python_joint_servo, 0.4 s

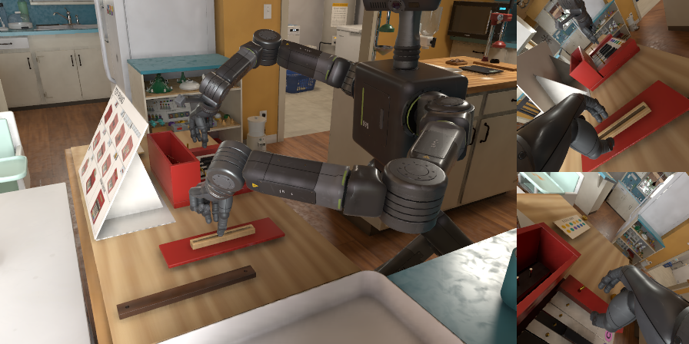R joints 113 36 -117 93 75 -97 125, 536 -282 950, -2 -2 -100, 31 -95 1, 44, tips 15 17 124, 23 76 126, 6 76 125, -10 40 66, -21 39 60. L joints 86 50 -81 82 114 -63 -52, 543 201 934, 5 -5 -100, -22 97 -6, 37, tips 15 -21 124, 24 -72 125, 6 -73 125, -10 -40 66, -21 -39 60. Torso joints 262. Base. Camera 617 968 1416, -19 -89 -42, -98 21 1
right.servo_j([1.974, 0.626, -2.044, 1.622, 1.310, -1.691, 2.180])
right.gripper.move(0.044)
right.move_thumb(0.015, 0.017, 0.124)
right.move_index(0.023, 0.076, 0.126)
right.move_middle(0.006, 0.076, 0.125)
right.move_ring(-0.010, 0.040, 0.066)
right.move_little(-0.021, 0.039, 0.060)
left.servo_j([1.503, 0.865, -1.413, 1.433, 1.990, -1.105, -0.916])
left.gripper.move(0.037)
left.move_thumb(0.015, -0.021, 0.124)
left.move_index(0.024, -0.072, 0.125)
left.move_middle(0.006, -0.073, 0.125)
left.move_ring(-0.010, -0.040, 0.066)
left.move_little(-0.021, -0.039, 0.060)
torso.move(0.262)
base.move(0.000, 0.000, 0.000)

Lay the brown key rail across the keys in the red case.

right.servo_j([1.973, 0.626, -2.045, 1.621, 1.309, -1.691, 2.180])
right.move_middle(0.006, 0.077, 0.125)
left.servo_j([1.465, 0.827, -1.332, 1.008, 2.084, -1.321, -1.249])
left.move_middle(0.006, -0.072, 0.125)
